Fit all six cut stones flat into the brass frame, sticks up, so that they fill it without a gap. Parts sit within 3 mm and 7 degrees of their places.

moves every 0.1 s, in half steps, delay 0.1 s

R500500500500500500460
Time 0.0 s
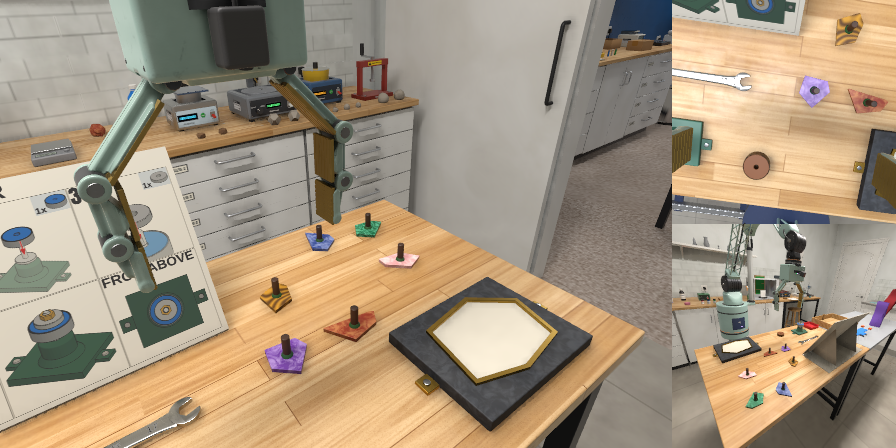C529 R478552329500600500582500558176e543393264

R499506502500500500460
R501512504500500500460
R503528511500498500460
R504542522500494500460
R503558532500492500460
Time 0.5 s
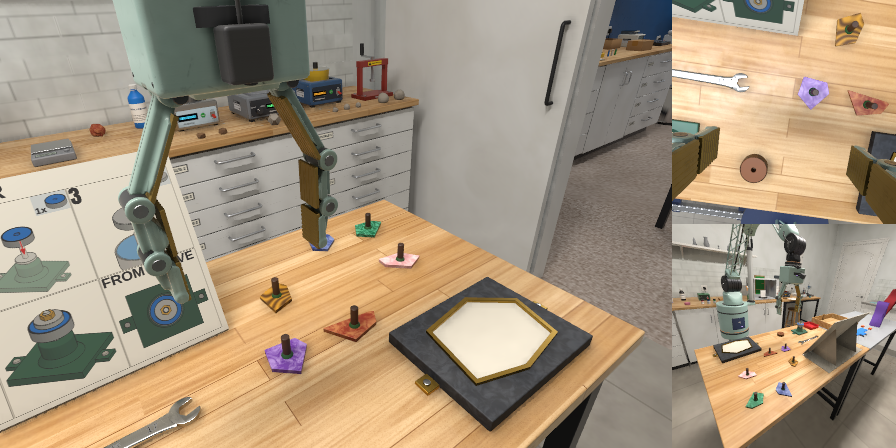C529 R479557332500600500580500559120e541395267

R504568541500492500460
R505576544502490501460
R507582546502490501460
R507582546502490501472
R507580546504490501500
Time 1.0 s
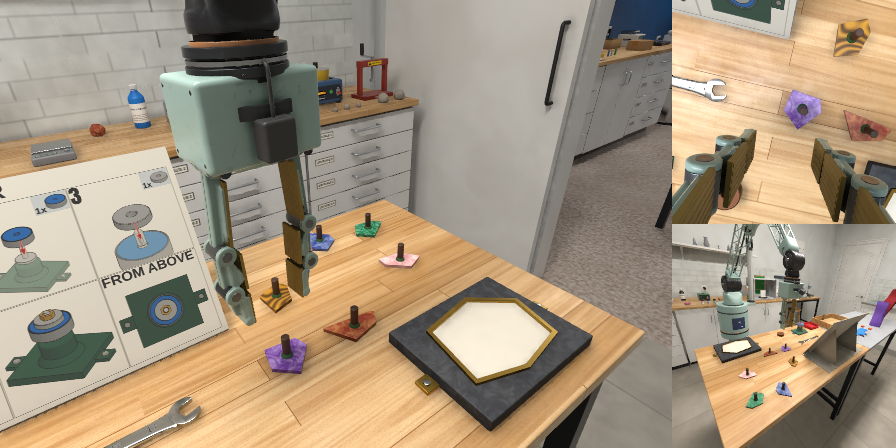C529 R480577343501600499575500566049e533407282

R506572542504492501500
R504560535503492503500
R502546526
R502530515
R501514504502498501500
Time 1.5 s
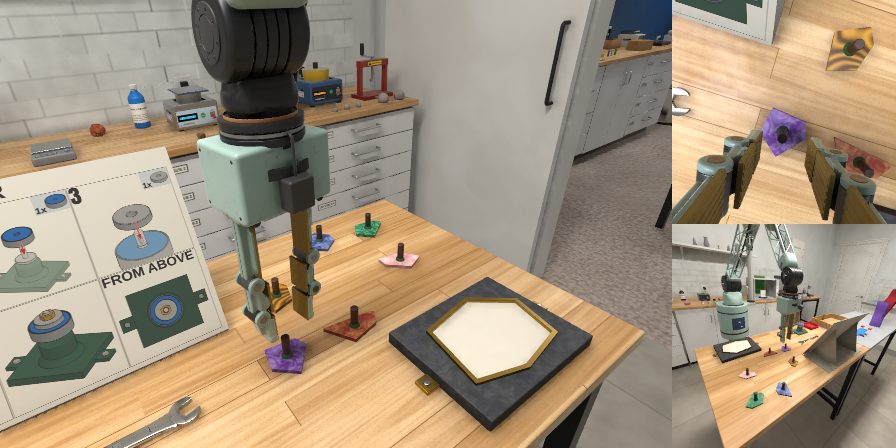C529 R481591351500600499571501570049e529416293

R501504502
hold
hold
R498502499502500501483
R495516496
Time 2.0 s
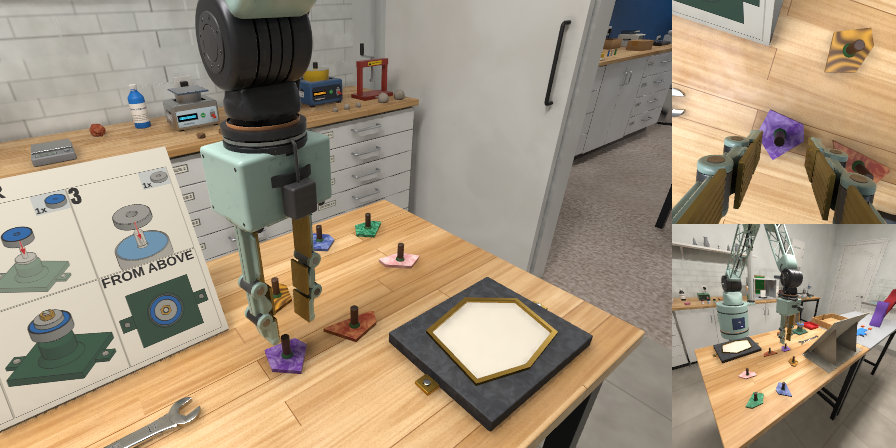C529 R481592351500600500570500571049e529416293

R493532496
R495544496
R497542497
R499530498
R500518500
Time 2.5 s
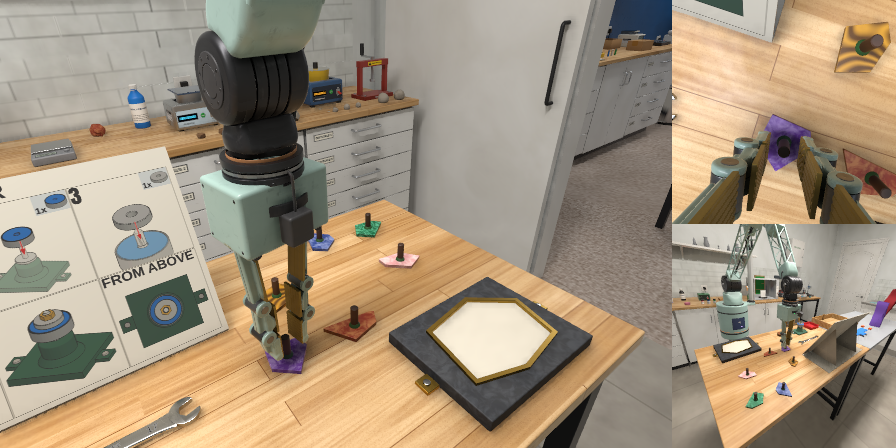C529 R480601350500600500570500571032e525421296

hold
hold
hold
R500500500500500500468
hold
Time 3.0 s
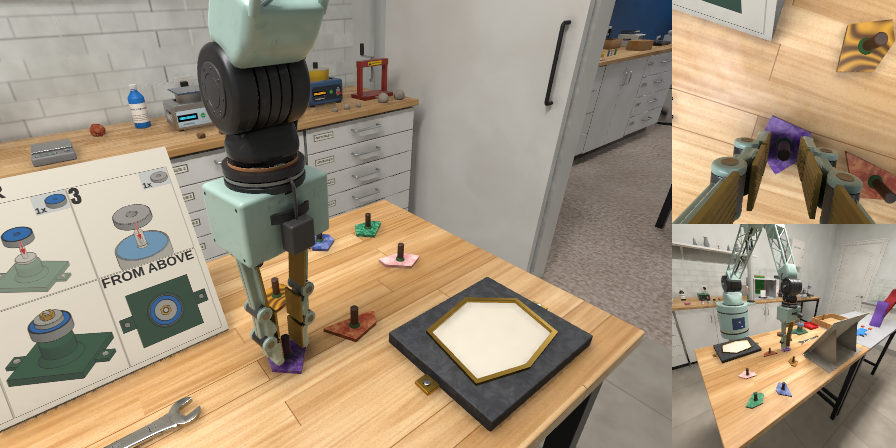C529 R480602350500600500570500571032e524422297

hold
hold
hold
hold
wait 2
R500488500
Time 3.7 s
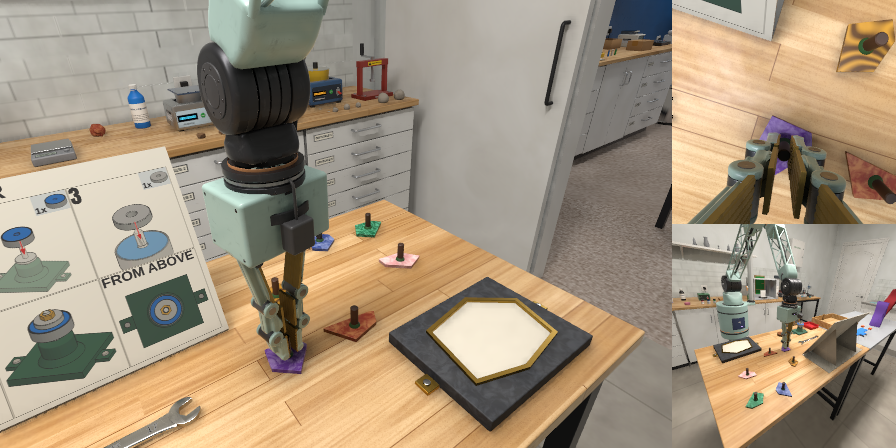C529 R480602350500600500570500571011e524422297

R504472501500502500500
R521448500500504500500
R543432503500506500500
R576426505498510499500
R603436506498514499500
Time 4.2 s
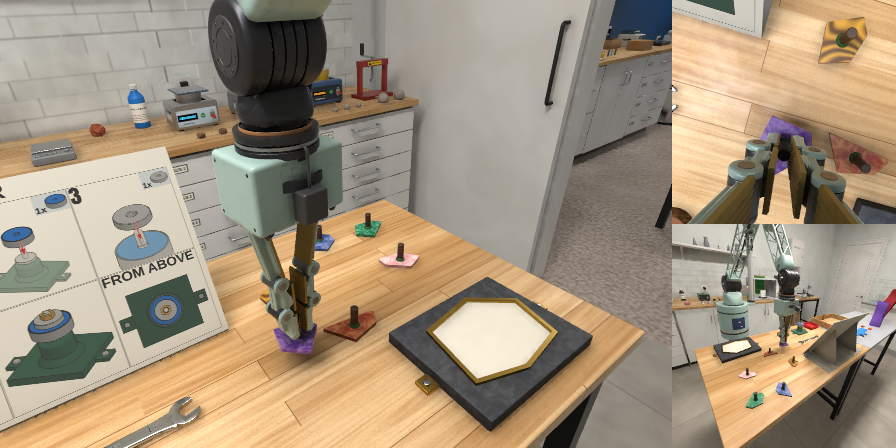C529 R488589351499600501574500568011e534412292

R620458510499516498500
R627476508497518497500
R627494508497518495500
R629500508497518495500
R627500508499518496500
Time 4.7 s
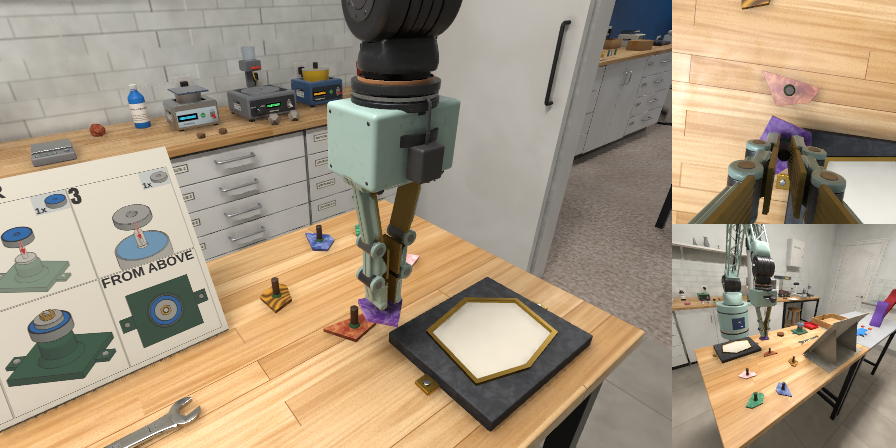C529 R520583353498600500583502555011e555403291

R627500508499518496500
R621506508500516494500
R611518507500514494500
R584528505500512494500
R554536502
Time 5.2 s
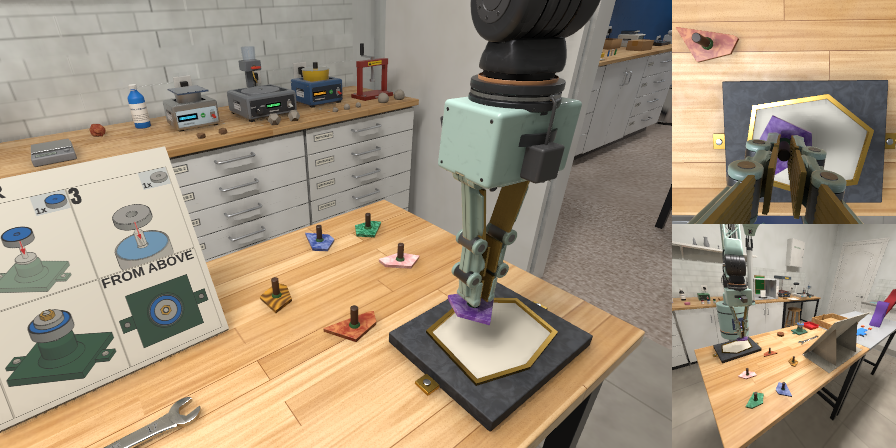C529 R551586355498600500590502543011e571401295

R524534503
R508526500501502496500
R500512500
hold
hold
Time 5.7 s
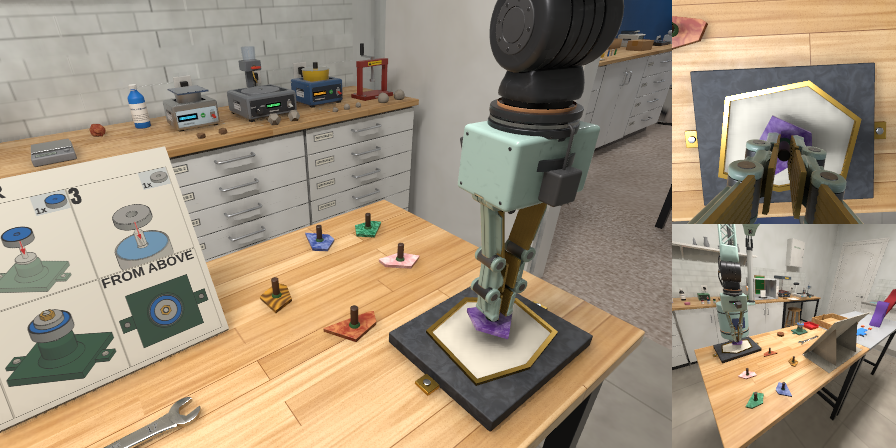C529 R553591355500600500591500542011e570404299

hold
R500508500
R500516500
R500522500
R501520498
R501518498
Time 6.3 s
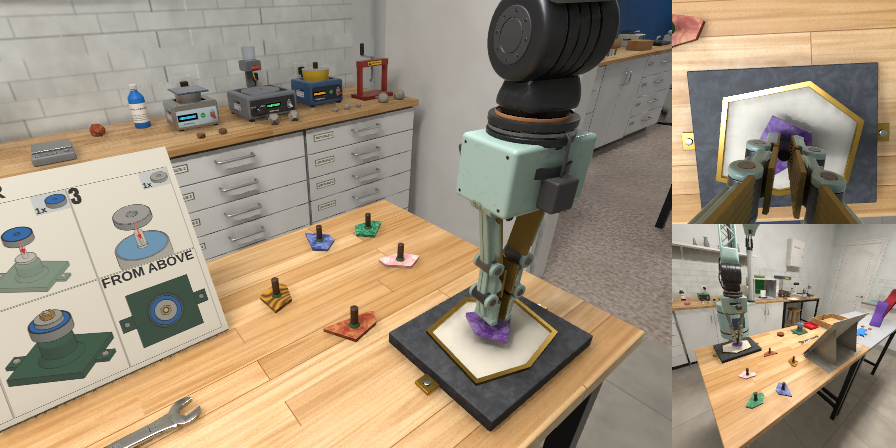C529 R553594355500600500591500542011e569406302

R500514500
R499510502
R500506500500498500513
R500504500
R500502500500500500500
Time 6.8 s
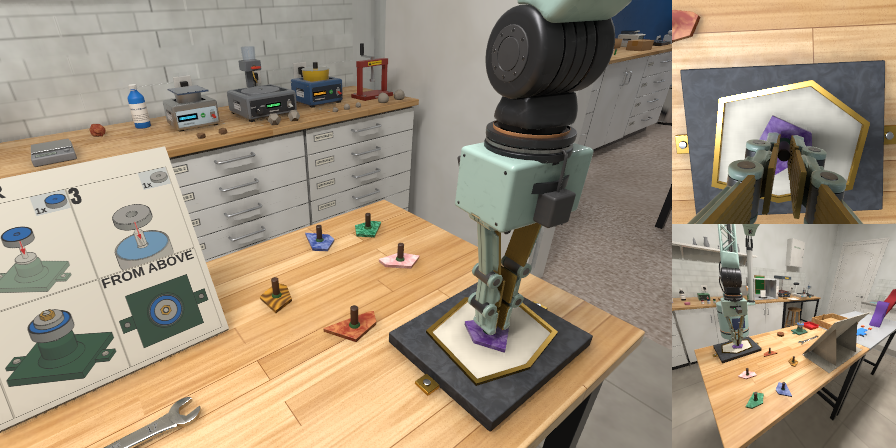C529 R553597355500600500590500543021e569407304

hold
hold
hold
R500488500
R500472500500500500525
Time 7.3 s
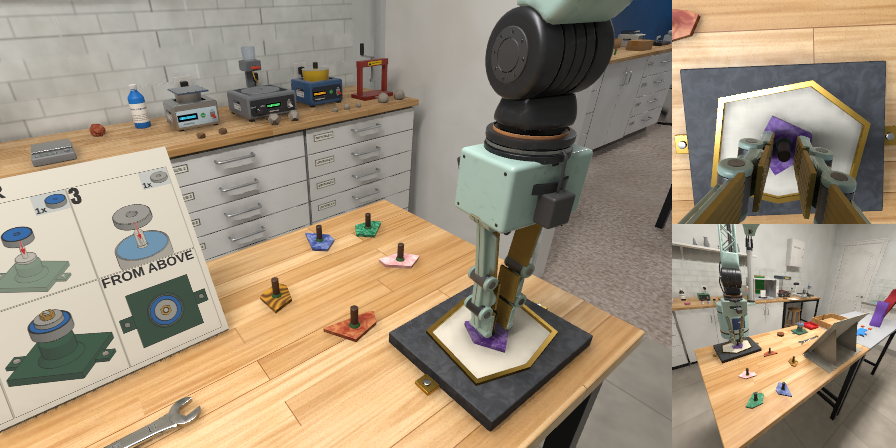C529 R553597355500600500591500542024e569407303

R498456499500498500500
R491450501500494500500
R471460506498478499500
R446474511498460499500
R415492518498436499500
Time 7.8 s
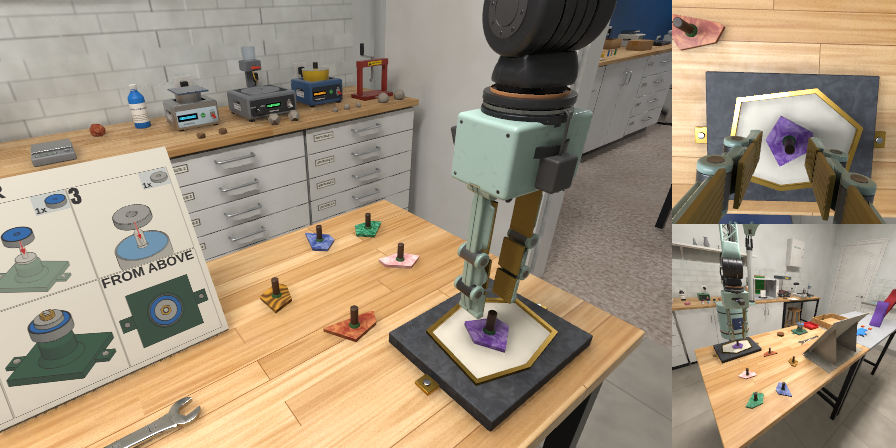C529 R547586356500600500583500556049e568402296

R393498521500418500500
R377502527500408500500
R375502526499406502500
R379504526501408504500
R390510523501416504500
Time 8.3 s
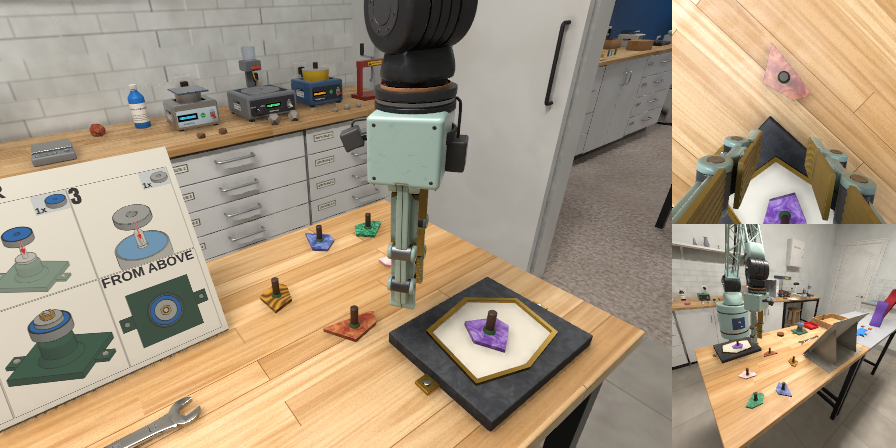C529 R517586362502600499518500598049e550409298

R419520517501436504500
R446530511501460504500
R475530505501482504500
R491524501503494505500
R502514501
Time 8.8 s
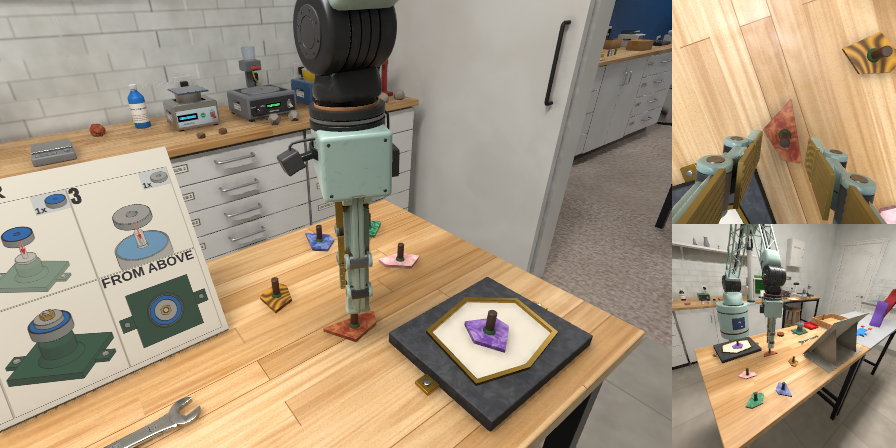C529 R504592365501600499483501599049e542416302

hold
hold
hold
R500514500500500500482
R500530500
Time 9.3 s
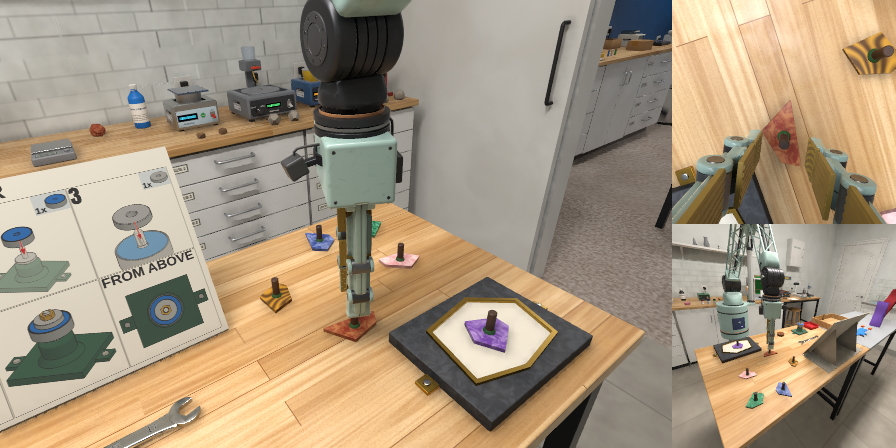C529 R504593365500600500484500599047e542416302

R498540499
R500536500
R500526500
R500516500
R501506498
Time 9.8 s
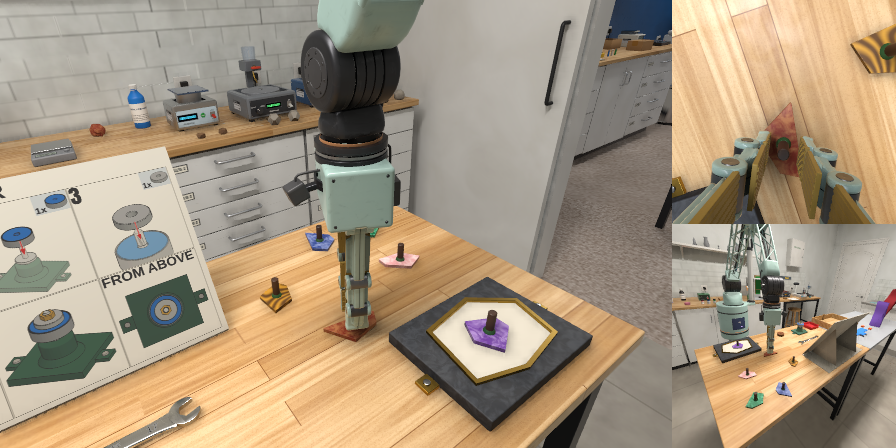C529 R504601365500600500484500599031e539421306

hold
hold
R500500500500500500469
hold
hold
hold
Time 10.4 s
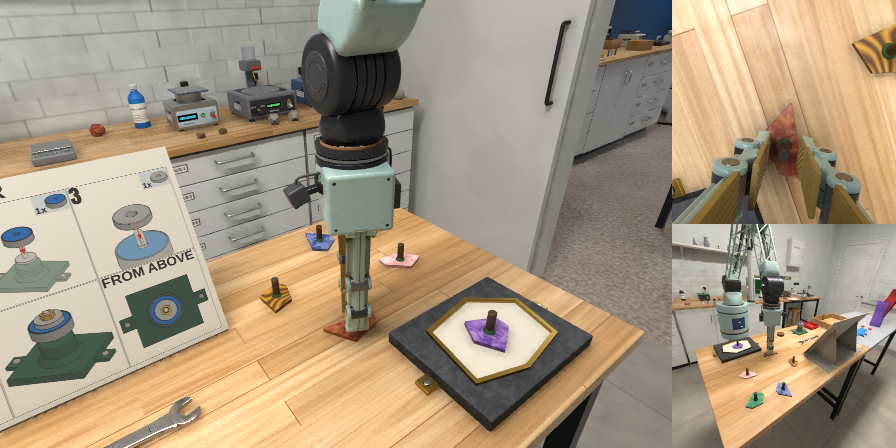C529 R504602365500600500484500599020e539421306

hold
hold
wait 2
R500486500500502500500
R504468499500506500500
R514444496500518500500
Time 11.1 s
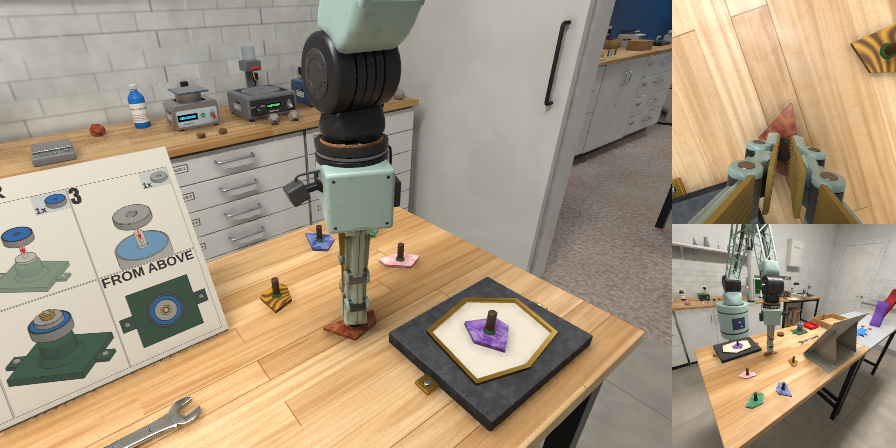C529 R505599365500600500485500599011e540419305

R527430494500536500500
R545428489498562499500
R559438485498580499500
R565460485498590499500
R567480485498592499500
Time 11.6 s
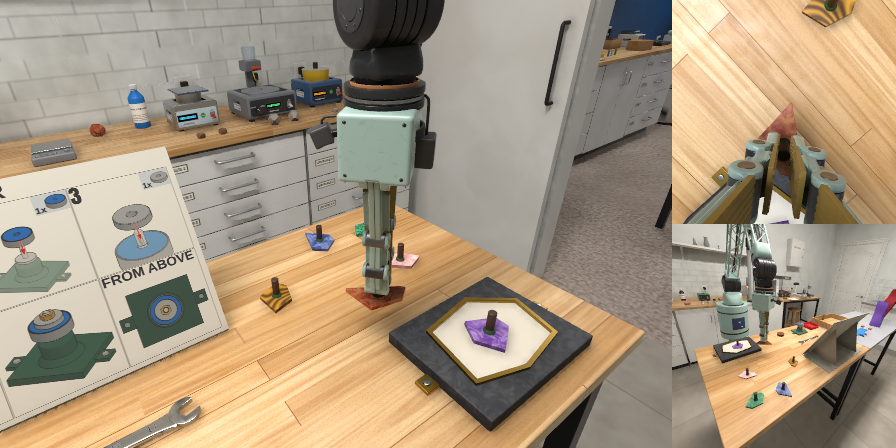C529 R517583362499600501542499591011e552407295

R568496483496592499500
R568500483497592497500
R568500483499592498500
R566500483499592498500
R566498483499590498500
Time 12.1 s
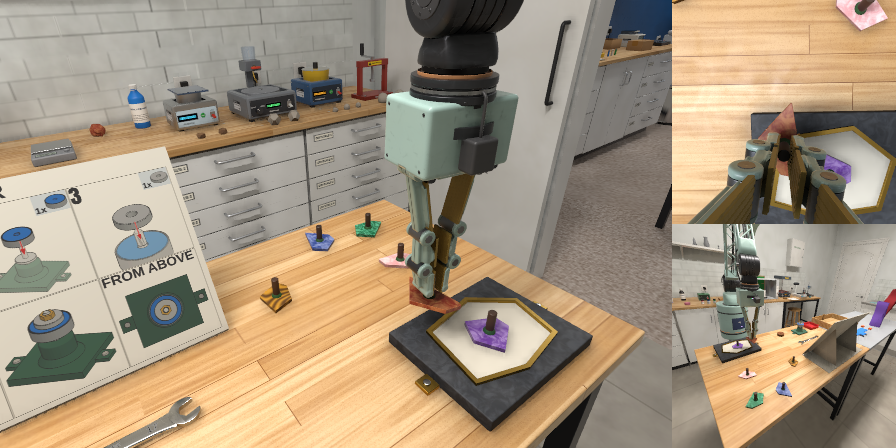C529 R534582357499600501596501529011e562402294

R566500483499590498500
R568500483499592498500
R570500484499594498500
R570500482499594498500
R568504483499594498500
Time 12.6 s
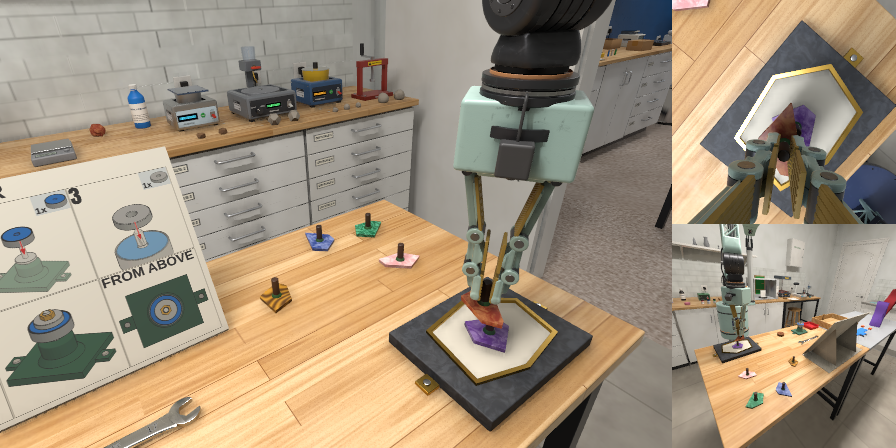C529 R552582353499600501585501447011e572399292

R564512482499588498500
R550524488499570498500
R532536491499546498500
R516534496499522498500
R505526497501508498500
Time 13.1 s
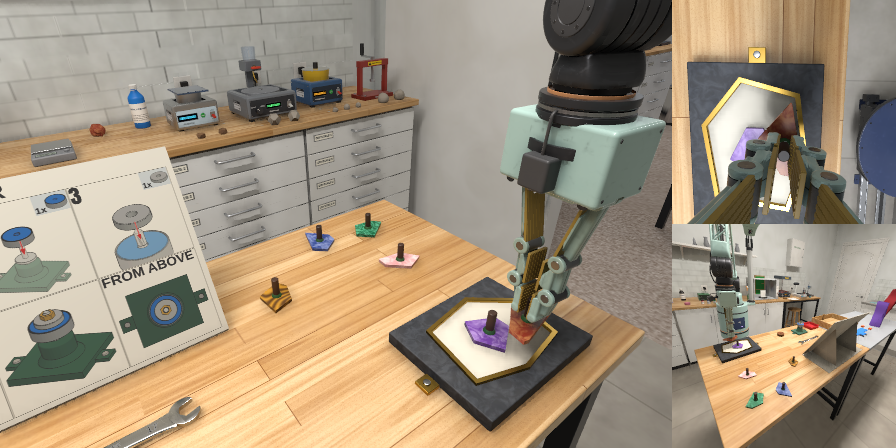C529 R563590350500600500545500411011e577400296

R501512498
hold
hold
hold
R500508500
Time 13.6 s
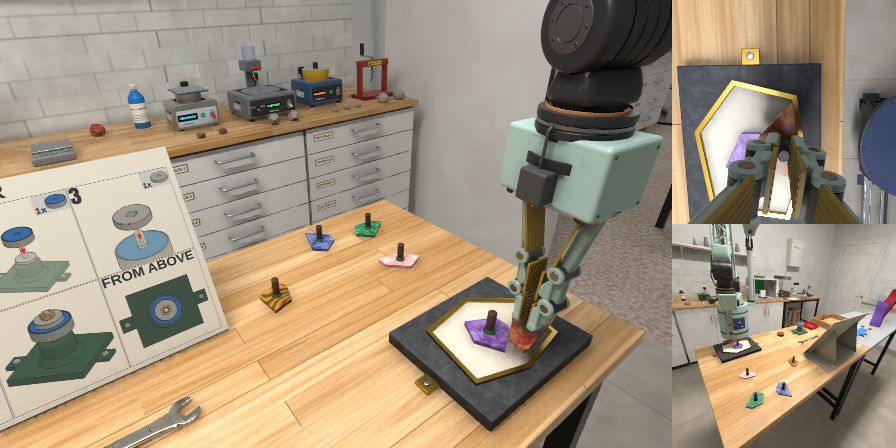C529 R563591350500600500544500410011e577401297

R502516501
R501520502
R500520500
R500518500
R500516500
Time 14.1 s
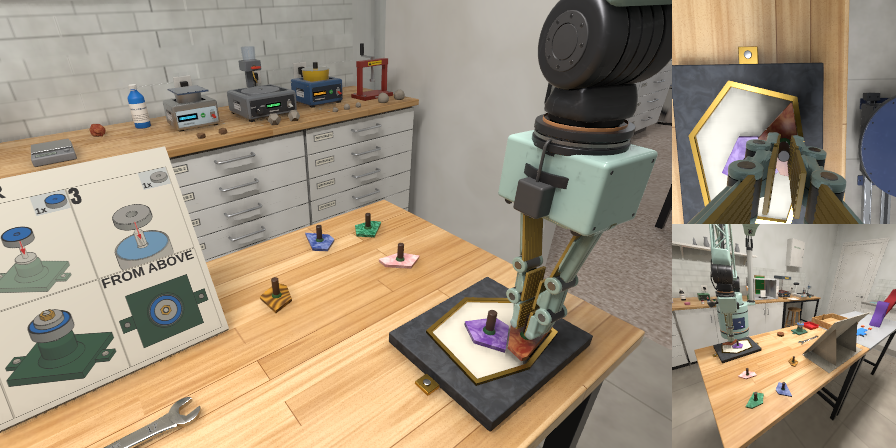C529 R564595350500600500544500410011e576404301

R500510500
R500506500500498500513
hold
R500502500500500500500
hold
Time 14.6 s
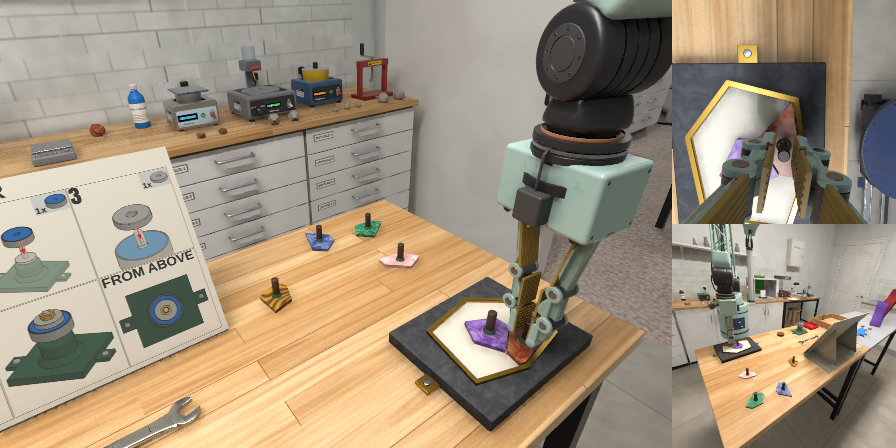C529 R564597350500600500545500411024e576405302

hold
hold
R500486500
R500470500500500500525
R498454501500498500500
R493450510500496500500
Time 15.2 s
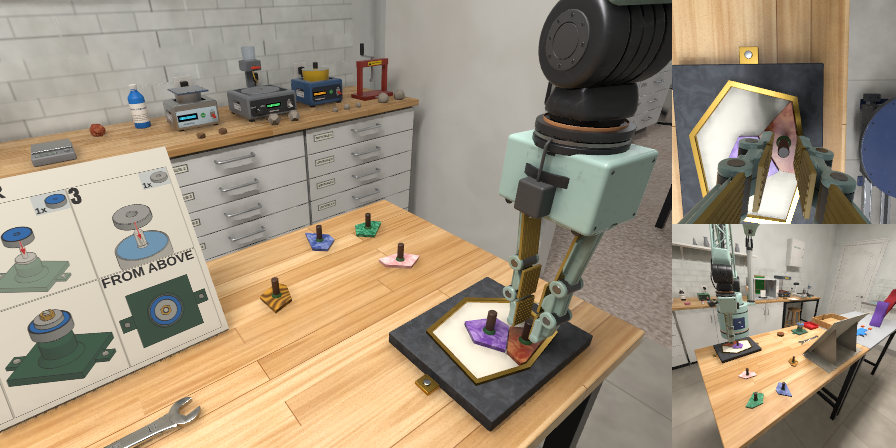C529 R563592350500600500545500411033e577402298

R481460534500486500500
R467478559498476499500
R450494589498464499500
R436500606500456500500
R431502615502452501500
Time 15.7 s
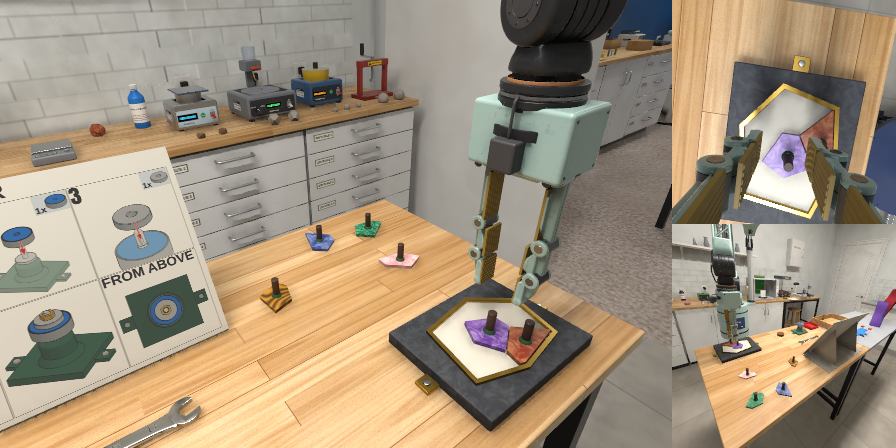C529 R554585367500600499566499425049e572405302

R431504617502450501500
R431502617501450502500
R431504617503450503500
R433506615505452504500
R438510606505456504500
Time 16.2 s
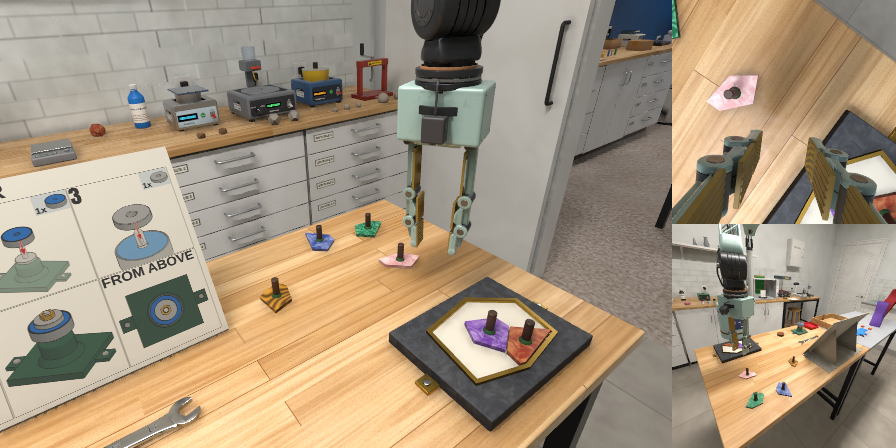C529 R536586397501600498592498461049e562421317

R451520583506466502500
R466532555506478502500
R484532526507488504500
R495528511505496504500
hold
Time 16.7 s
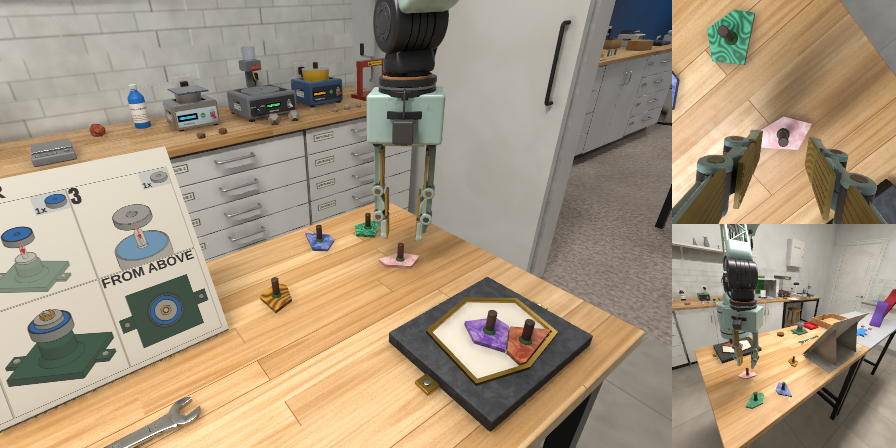C529 R528592410501600498598499479049e558432326

hold
hold
hold
R500518500502500501482
R500532500
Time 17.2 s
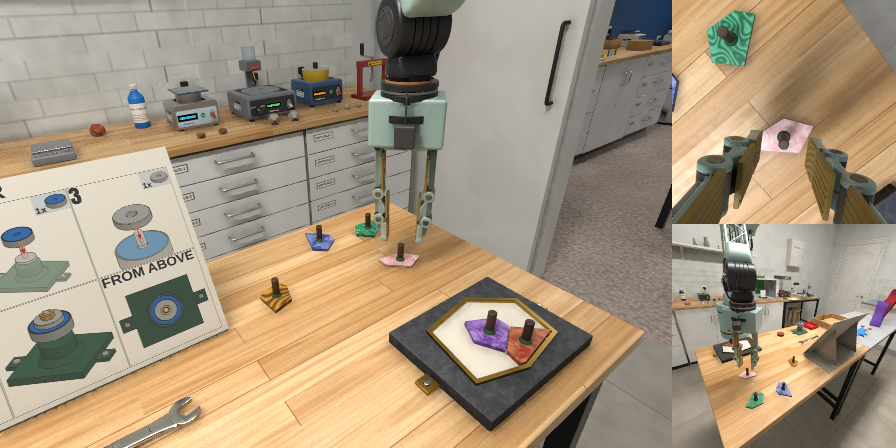C529 R528593410500600500598500478049e558432326

R498540499500500500500
R498536499
R500526500
R500516500
R500506500
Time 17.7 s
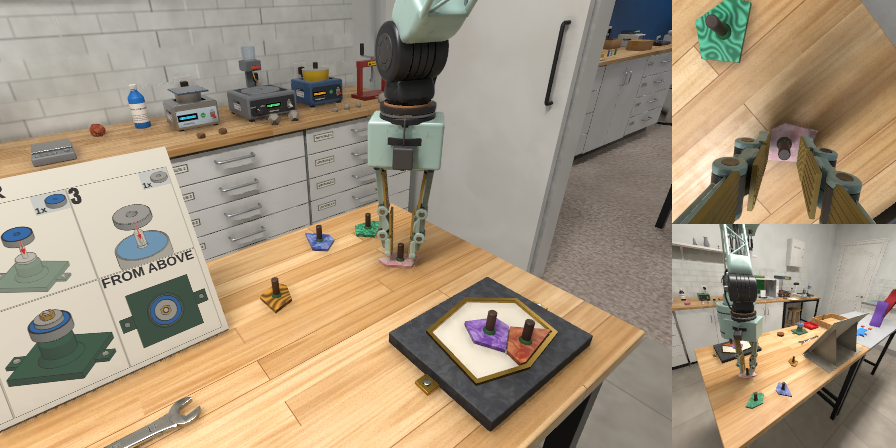C529 R528602410500600500598500478031e557436329

hold
hold
R500500500500500500469
hold
hold
hold
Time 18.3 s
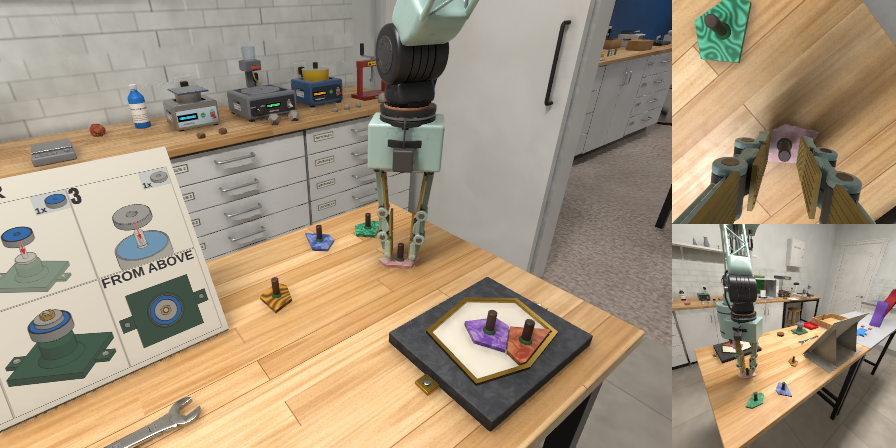C529 R528602410500600500598500478018e556436329

hold
hold
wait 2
R501486498
R504470495
R513446479500496500500
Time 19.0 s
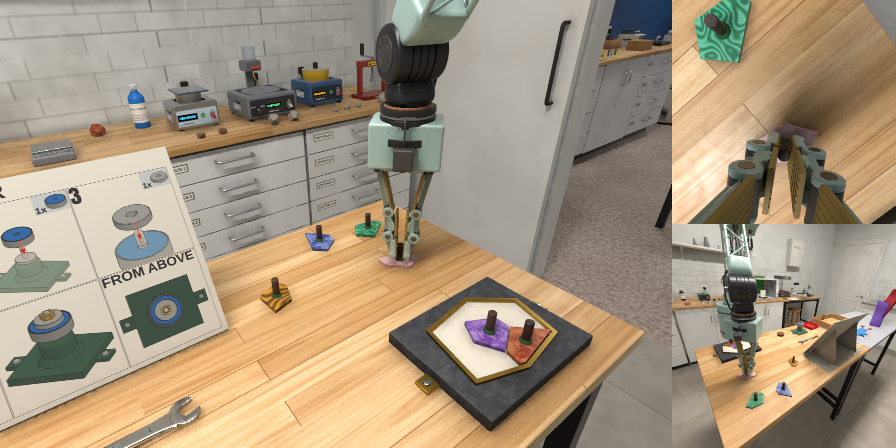C529 R528600410500600500598500478011e557435328

R522430461500492500500
R537426428498486499500
R550434405498482499500
R559458389496478499500
R562478385494476498500
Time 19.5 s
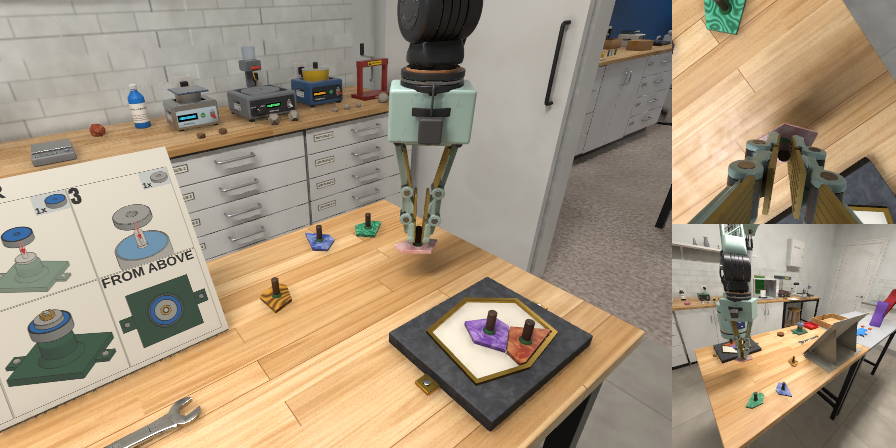C529 R537584393499600503599501490011e565414310

R559500390493478496500
R555512398493480496500
R541526423495486496500
R528536450494490498500
R513536477
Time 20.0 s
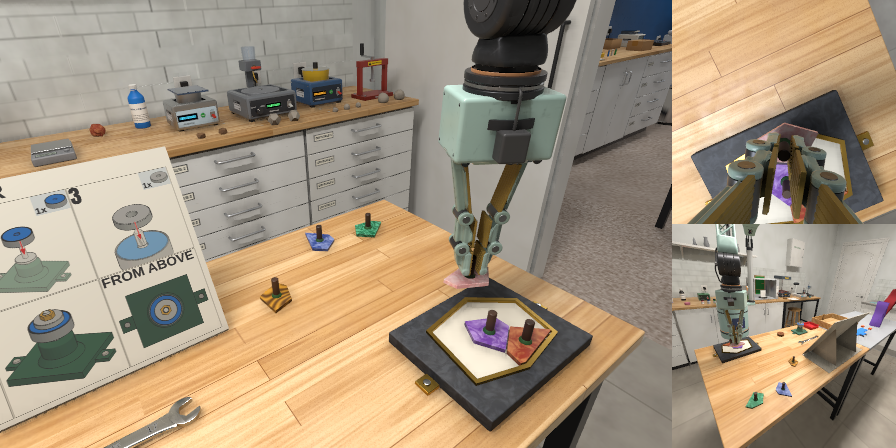C529 R550586369499600502600501506011e571406302

R505526491496498499500
R501514498
hold
hold
hold
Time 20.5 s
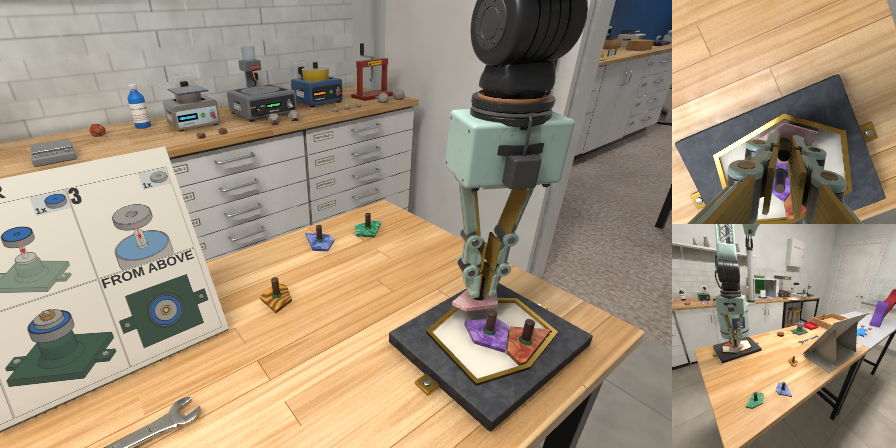C529 R551591367500600500600500508011e570408304

R500506500
R500514500
R500522500
R500522500
R500518500
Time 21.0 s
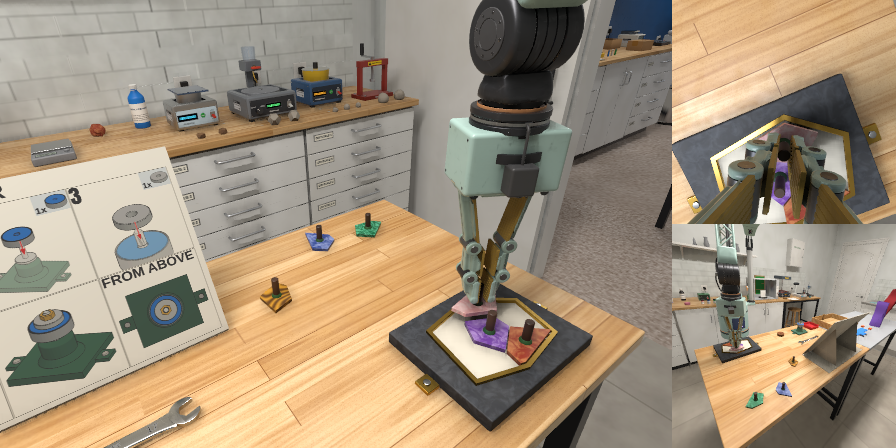C529 R551595367500600500600500508011e569410307

R500514500
R500510500
R500508500500500500513
hold
hold
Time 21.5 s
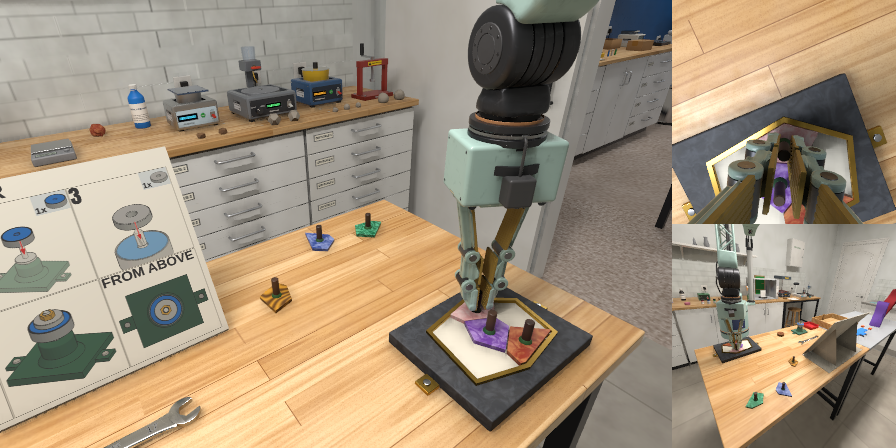C529 R551597367500600500600500508019e569411309

hold
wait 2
R500486500
R500470500500500500525
R496454499
R489450503
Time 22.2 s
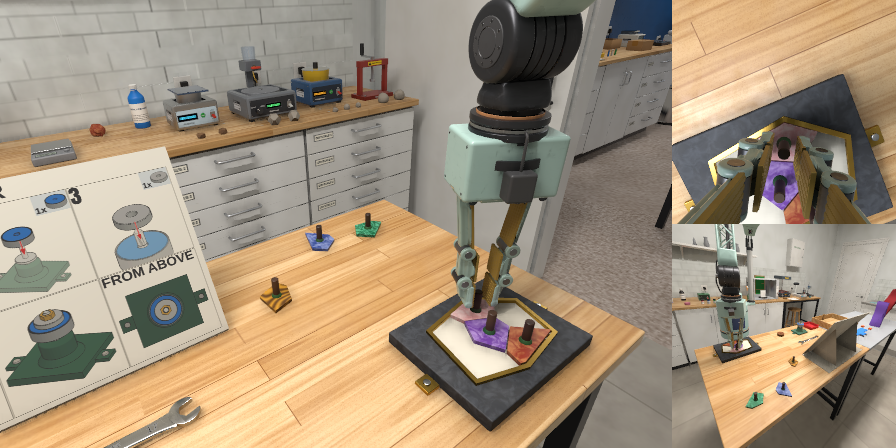C529 R551593367500600500600500508031e570408305

R464460508
R437478514
R403494522
R383498527
R372502528
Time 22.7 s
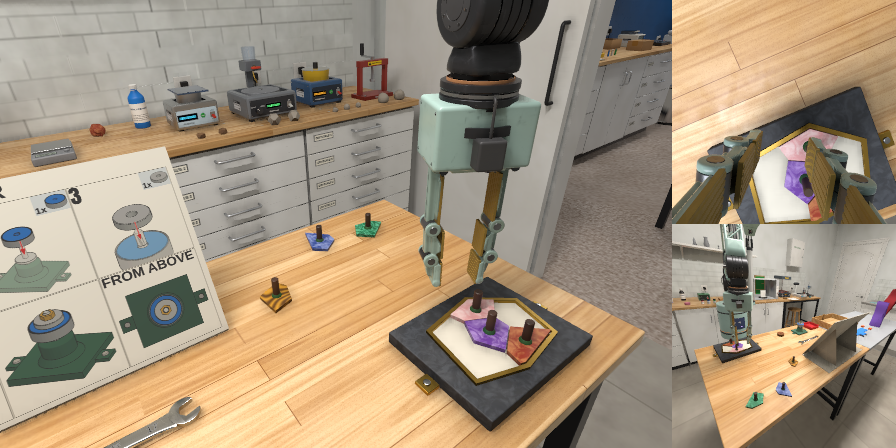C529 R536586370500600500600500508049e560409303

R370502529
R370500529
R368502528
R368502528
R369502531503502505500
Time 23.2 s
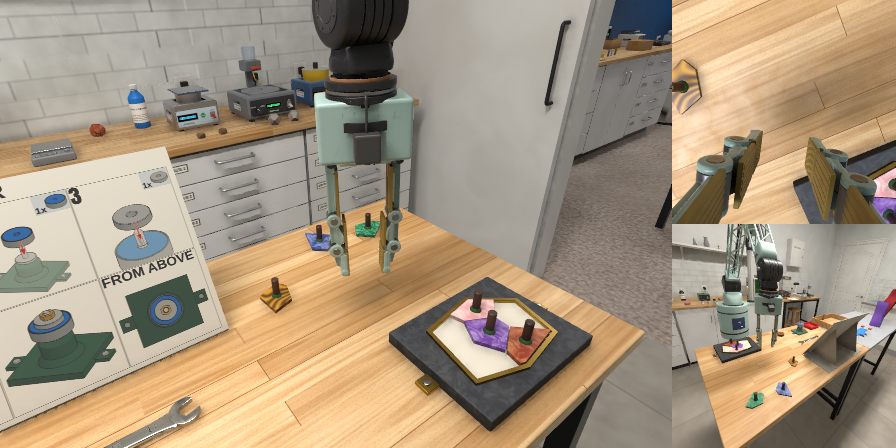C529 R502586377502600499600498508049e540420306

R374504528
R383510527
R410522520
R441530513
R470532508
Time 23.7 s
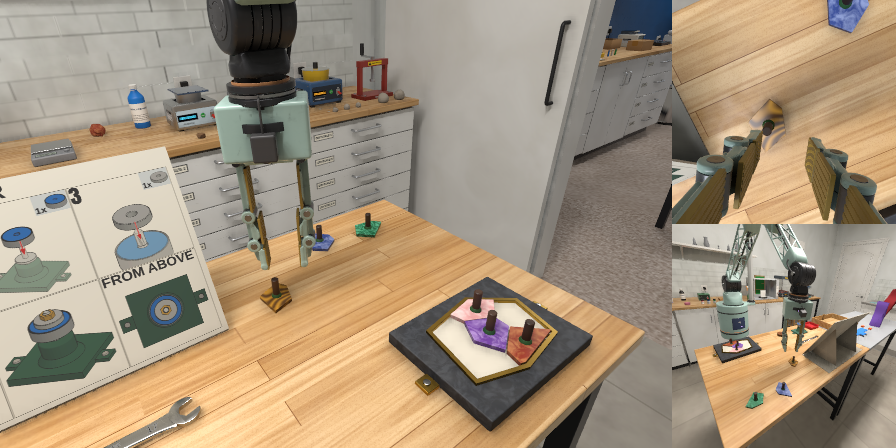C529 R473589383502600499600498507049e525432309

R488524505
R499514502
hold
hold
R502500501
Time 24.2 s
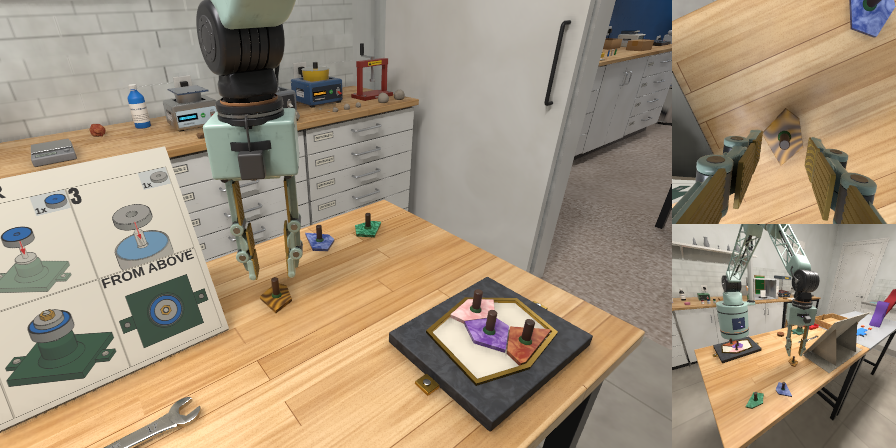C529 R471593384500600500600500507049e525434310

hold
hold
R500516500500500500482
R500530500
R500540500
